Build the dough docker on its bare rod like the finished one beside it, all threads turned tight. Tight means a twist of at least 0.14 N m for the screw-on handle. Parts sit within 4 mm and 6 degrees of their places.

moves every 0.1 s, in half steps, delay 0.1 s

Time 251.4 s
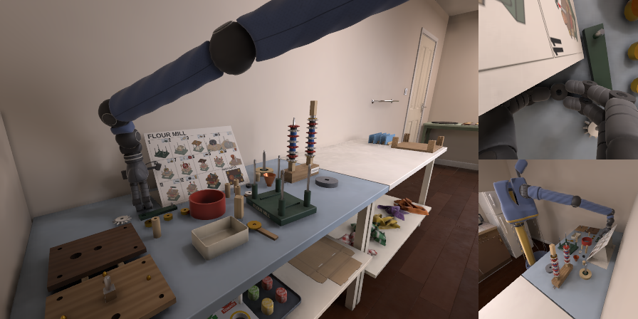C515 R412592436512599500534496406021t500476658i515520660m485520659e500465400

R513496495m500499501
hold
Ri500497499
Rt500503499
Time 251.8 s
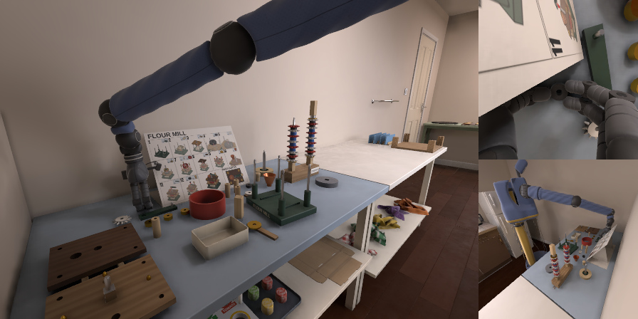C515 R412592436512599500534496406020t500477658i515520660m485519659e500464401

hold
R512494496
R512492496
R512490496t500502500
R511486495
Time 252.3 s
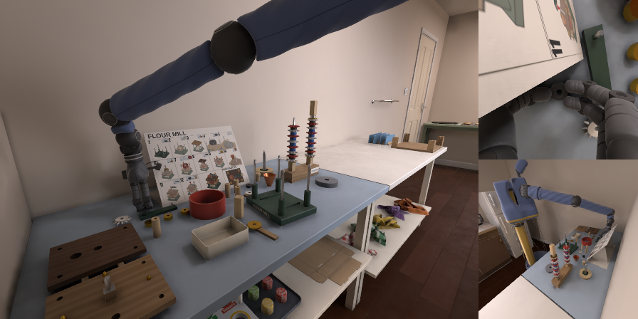C515 R412591436512599500534496406020t500477658i515520660m485520660e500463403

R511466495
R513446492
R515426486500502500500m500499499
R517418475500504500500
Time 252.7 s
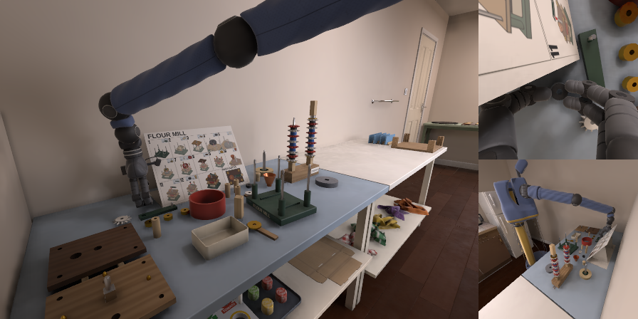C515 R413586436512599501534497406020t500477658i515520660m485520660e503458409

R514418459501506503500
R512428447499508504500
R510438446499510504500t500503499i500497499m500498499e514464526
R512446455499510504500e506460519
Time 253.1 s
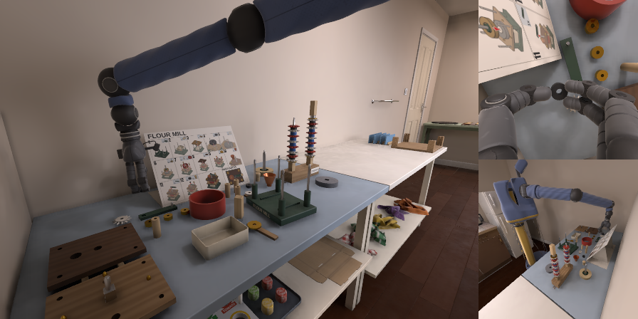C515 R415570428509600501530498405020t500477658i515520660m485519660e510446424

R527452482499510504500e525466534
R549456514499512504500t500502499e546476556
R568460546498516506500i500496499
R580462564497518508500
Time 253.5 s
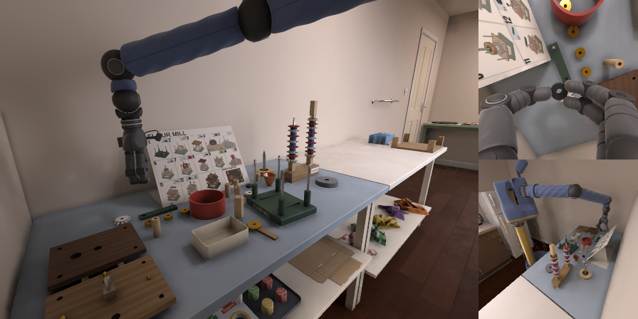C515 R420560425505600501522500402019t500478658i515520660m485519660e518437435

R588464580497522508500
R591466587499524504500t500501500i500497499
R590468591499526502500t500502500
R588472591500528500500
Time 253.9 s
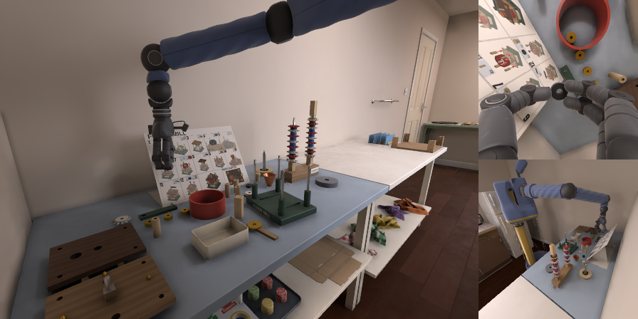C515 R437553441500600500507500400019t500478658i515519661m485519660e540434455

R590474595500530500500
R590474595500530500500
R591476597498530499500
R589476593499532497500
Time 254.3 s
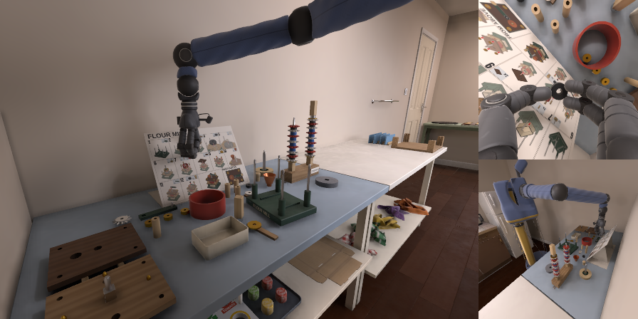C515 R456548461499600500485500401019t500478659i515519661m485519660e561433467

R586476583501530498500
R582474575500526500500
R586470573500528500500
R596468576501530498500i500497498
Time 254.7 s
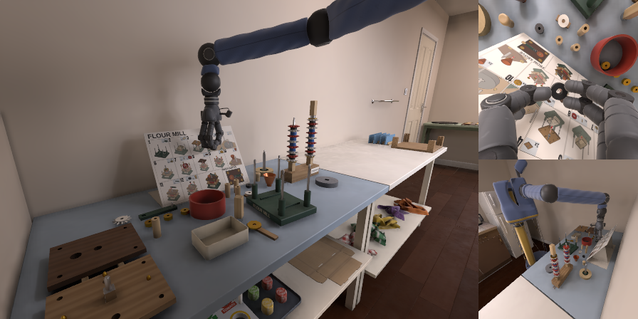C515 R474543480499600500464500407019t500478659i515519661m485519660e580432474

R603464573501530498500
R608460569500530500500e591504516
R605458560500530500500e587508514
R598460548500526500500t500502499
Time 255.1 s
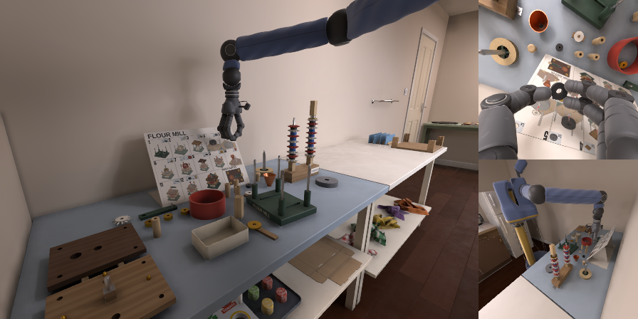C515 R495537496499600500444500417019t500478659i515519661m485519660e601431479

R594462540499524497500e571476505
R603458537499524497500e578458503
R619446535499526497500e595448499
R627438531500526500500e601446494
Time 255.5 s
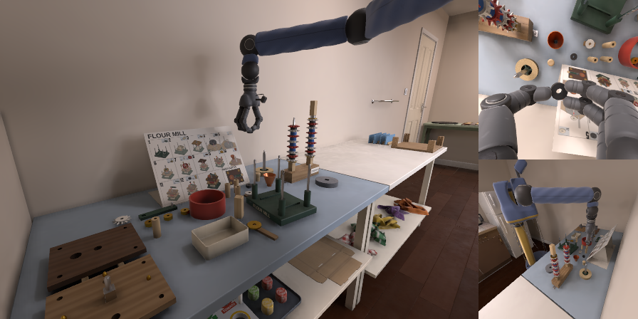C515 R515529506500600500430500428019t500478659i515519661m485519660e620428481

R620442519500524500500e594452490
R617442513498522499500e593448484
R610444505498518499500e588452481
R595452499498514499500i500496498e572450479
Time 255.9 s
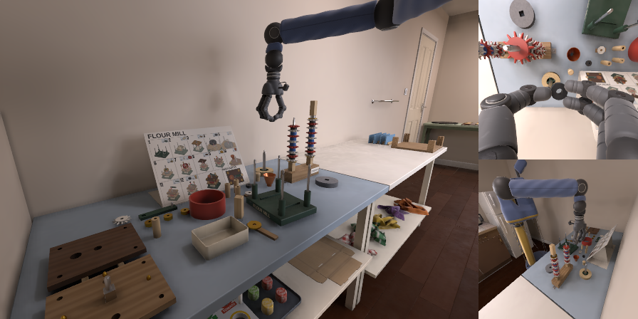C515 R544515511499600500417499444019t500478659i515519661m485519660e649414477

R578458495498510499500e557456481
R558468493498508499500i500497498e537460484
R536478493e519454486
R522486496m500499500e501458491
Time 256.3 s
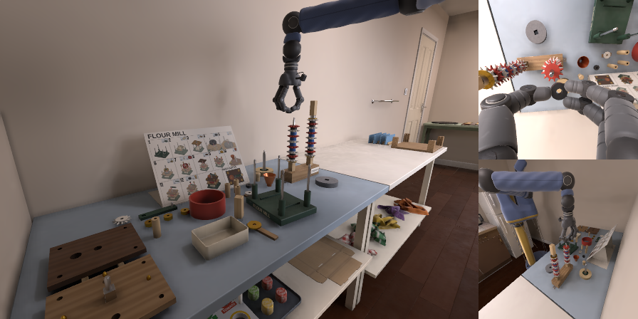C515 R558508511499600500414499449019t500478659i515519661m485519660e659406474

R512490496e496470495
R508492496500502500500e492476497
Re489478498
hold
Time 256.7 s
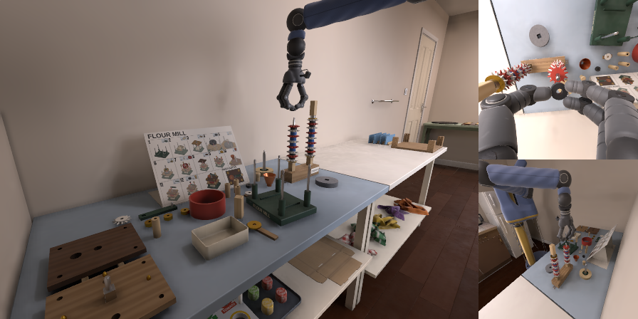C515 R562506511500600500413500450019t500478659i515520661m485519660e661398472

hold
hold
R502504497494500501500e486494503
R503510495489500502500t500501500e481492504
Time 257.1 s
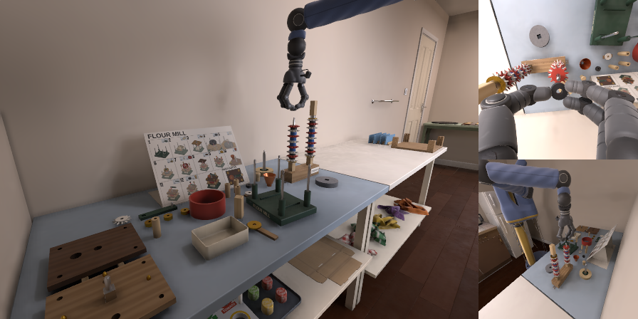C515 R562506511500600500413499451019t500478659i515520661m485519660e661396471

R503514495485500504500e479486503
R503518495482500505500e474480502
R505518493482500505500e473486504
R505518493483500503500e474496506
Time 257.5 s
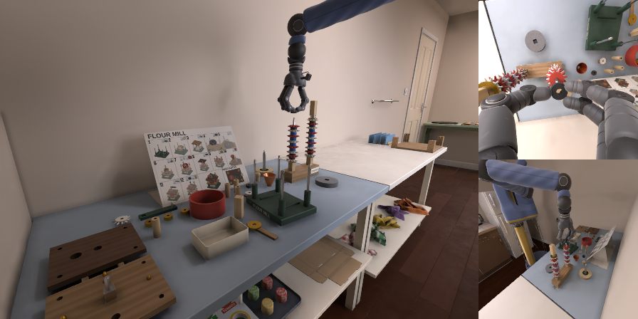C515 R563510510497599489413492451019t500477659i515520661m485519660e659392471

R503518495488500504500e478504507
R501516496493500503500e483512508
R501518496
R501518498
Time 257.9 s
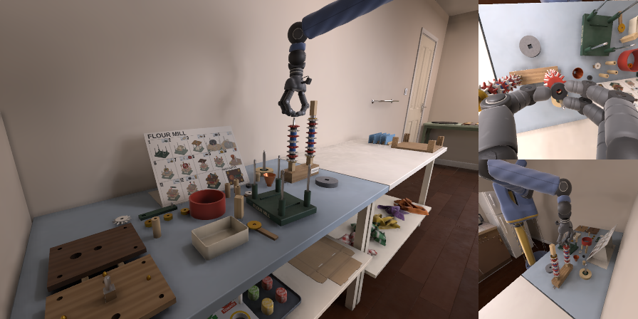C515 R563514509495598480413486452019t500477659i515520661m485519660e656391471

R501522498
R499524497
R499524497
R499518497
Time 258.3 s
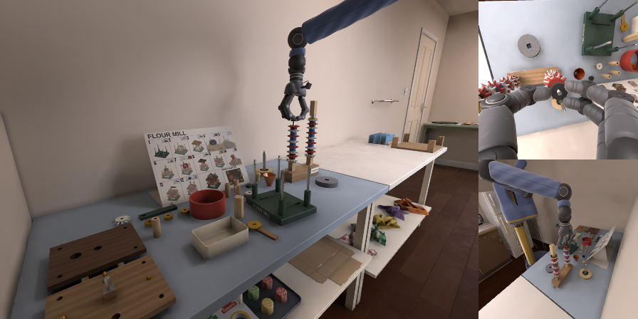C515 R563520509495598480413486452019t500477659i515519661m485519660e655394472

R499512497
R499504497i500498499
R499500497t500501500i500499500
Rt500499500i500501500m500501500
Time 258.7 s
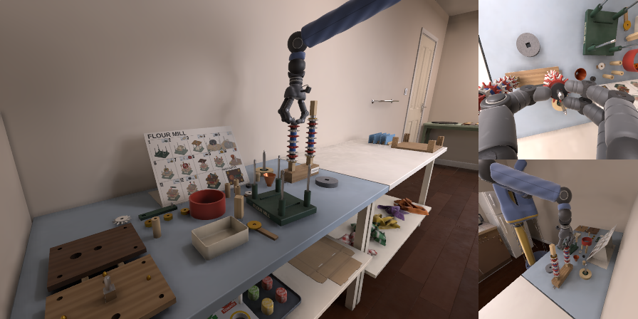C515 R563523509495598480413486452019t500477659i515520661m485519660e655395472

Rt500497500i500502500m500503500
Rt500496500i500504500m500504500
Rt500495500i500505500m500505500
Rt500495500i500508500m500507500
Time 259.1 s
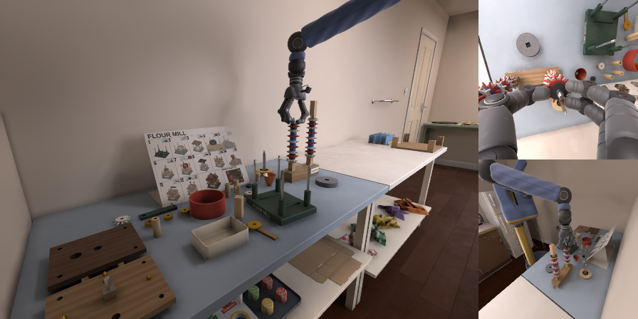C515 R563523509495598480413486452024t500475659i515521661m485521660e655395472

Ri500506499
hold
hold
hold
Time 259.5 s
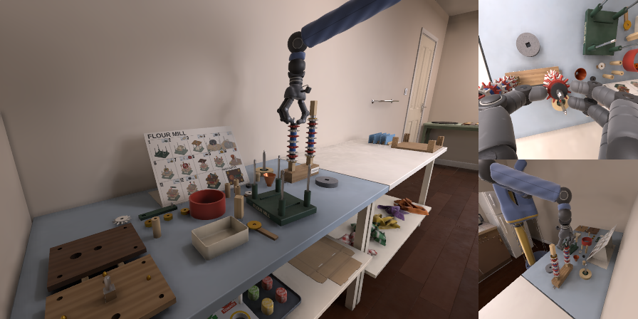C515 R563523509495598480413486452036t500470659i515529660m485528660e655395472

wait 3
R504486491
R508476481
R519478465
R527490450
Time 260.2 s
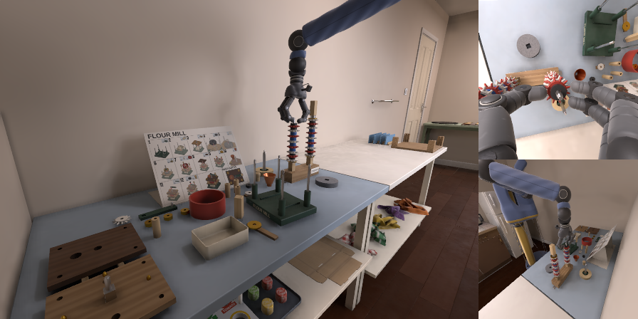C515 R564521507495598480413486452036t500470659i515529660m485528660e657394472

R530496443e536504490
R523498438500498500500t500497500i500503500m500503500e532508493
R497508437503496499500t500493502i500507502m500508502
R466518436506496499500t500493502
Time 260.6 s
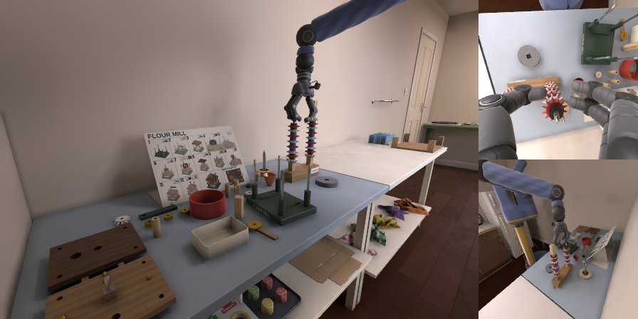C515 R569520495495598481414486451039t500469659i515530660m485530660e666393469

R434530433509494497500m500505502
R414538431514492497500i500502501
R398544430517490497500e403540535
R391546433518488498500e389546535
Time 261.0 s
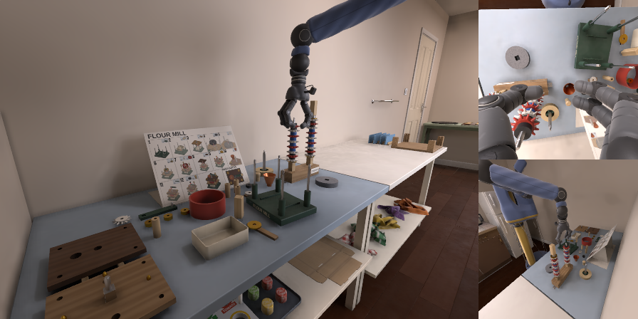C515 R555527481498599489416492446050t500463661i515536662m485536662e653398474

R387546435516486499500e378552533
R390546437513486499500e373556527
R388544438507484500500
R389544439503484499500
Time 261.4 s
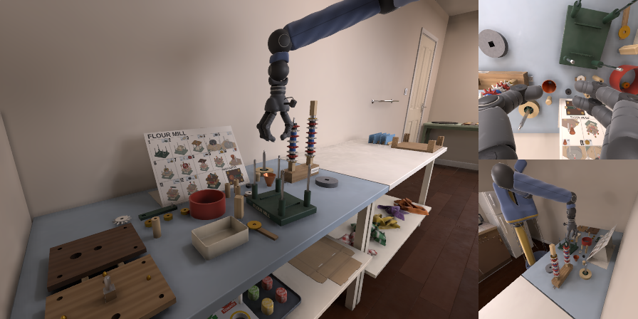C515 R534536470500600499421499439051t500463661i515536662m485536662e634406478

R389542439500484500500
R388540438502482501500
R389540439502482501500
R389540439502482501500
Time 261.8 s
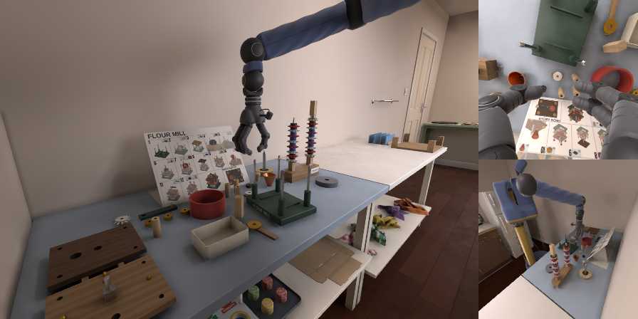C515 R510546457501600500429500429051t500463661i515536662m485536662e607418480

R386536439501482503500
R386534439501482503500
R386534439501482503500
R388534440502482501500e384564457
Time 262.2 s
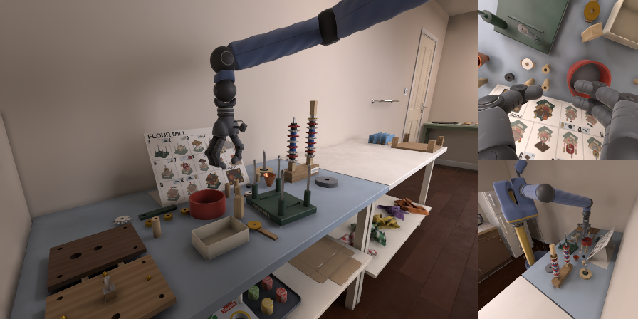C515 R485555444500600499439500420051t500463661i515536662m485536662e582433475

R384534443502482501500e382558449
R383532444502482501500
R384532447502482501500
R382530449501484503500
